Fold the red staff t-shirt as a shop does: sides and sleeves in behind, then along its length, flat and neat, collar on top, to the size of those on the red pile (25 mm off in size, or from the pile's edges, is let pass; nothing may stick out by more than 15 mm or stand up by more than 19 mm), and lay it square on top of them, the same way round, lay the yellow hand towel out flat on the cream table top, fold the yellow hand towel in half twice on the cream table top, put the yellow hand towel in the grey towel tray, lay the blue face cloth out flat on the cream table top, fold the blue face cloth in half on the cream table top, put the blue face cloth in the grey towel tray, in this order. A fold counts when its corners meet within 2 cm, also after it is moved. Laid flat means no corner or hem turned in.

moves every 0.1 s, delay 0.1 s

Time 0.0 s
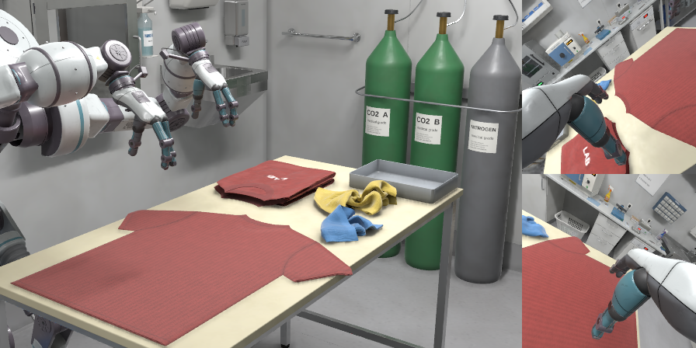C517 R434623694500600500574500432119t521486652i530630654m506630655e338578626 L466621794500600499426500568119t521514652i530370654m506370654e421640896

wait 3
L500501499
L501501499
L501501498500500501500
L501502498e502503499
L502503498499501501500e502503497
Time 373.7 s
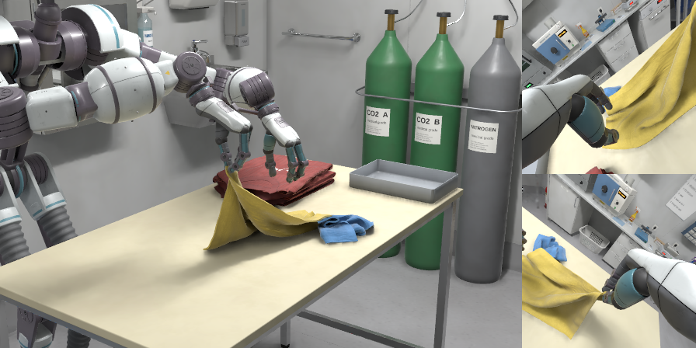C517 R485629694500600500589500455000t521547654i530565655m506564654e361590651 L519654758500600500425500566048t521476653i530408655m506407654e473616886

R504502495500491500500 L492500496500506500500t501495499i500503499m500501499
R505502493500489500500 L490500496500508500500t501500500i500501500m500502500
R507502493500487500500 L488500495500509500500t500499500i500503500m500501500
R508502492500486500500 L487500494500510500500t500494499i500506499m500502500
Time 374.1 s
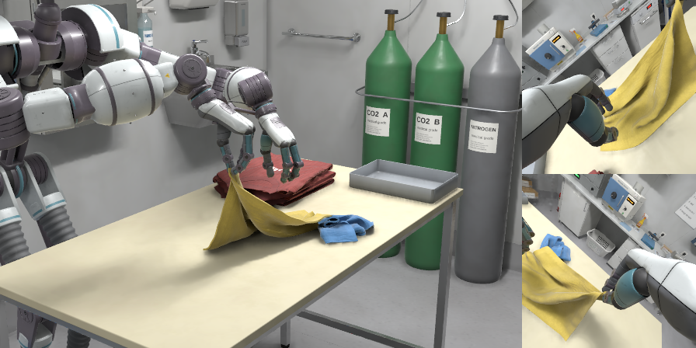C517 R487629692500600500594500466000t521547654i530565655m506563654e359590650 L515653756500600501431500572040t522472653i530412654m506410654e473616887

R508503491501485499500 L486500493500511500500t501486498i499509498m500504499
R509503490501484499500 L484500493500512501500t500501500i500499500m500500501
R509503489500483500500e500499500 L483500491499513501500t499506501i500494501m500500501
R509502490500483500500e501497500 L483500491499514500500
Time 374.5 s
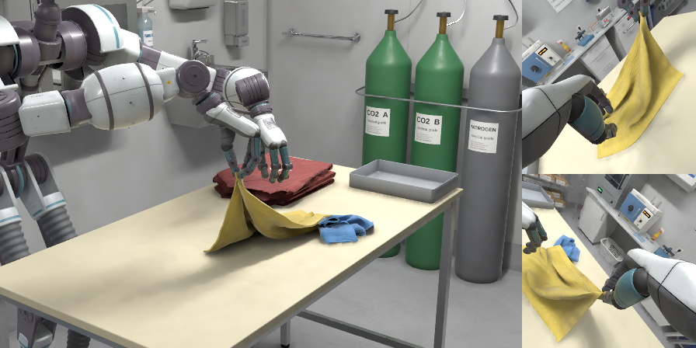C517 R491631688500600500599500488000t521547654i530565655m506563654e358591650 L509654753500600501444499583028t522464652i530418653m506412654e473616886

R509503491501484500500 L483500491500514500500
R509504491501484500500 L483500490500514501500
R509504491500485499500 L483500488500514501500
R508505491500486500500 L484500488500514500500
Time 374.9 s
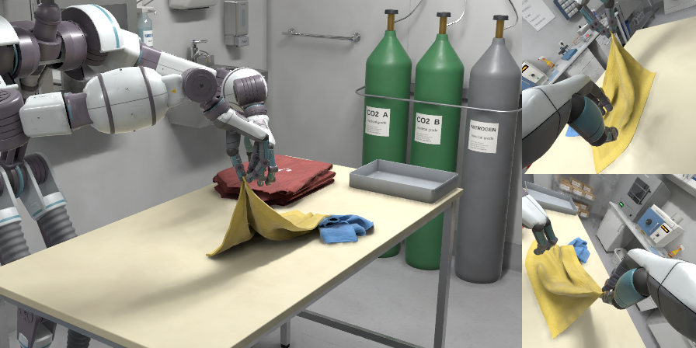C517 R495632684500600500599500513000t521548654i530565655m506563654e360591651 L501654749500600500462500593039t521471653i530412654m506412655e474616885

R508505492500487500500 L484500489500513500500
R508505492500487500500 L485500488500513501500
R508507493500486500500 L486500488500513501500
R509509492500486500500 L489500487499511501500
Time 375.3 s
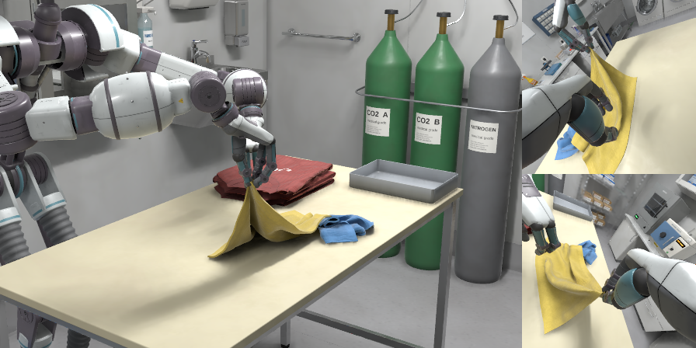C517 R498634680500600500594500533000t521548654i530565655m506563654e364593653 L494654744500600501482500598039t521472653i530412654m506412655e475617880

R509509492500486500500 L490501486499511500500e504500487
R509509492500486500500 L490502485500511500500
R509509492500486500500 L490502484500511500500
R508510493499487500500 L489504483500511501500
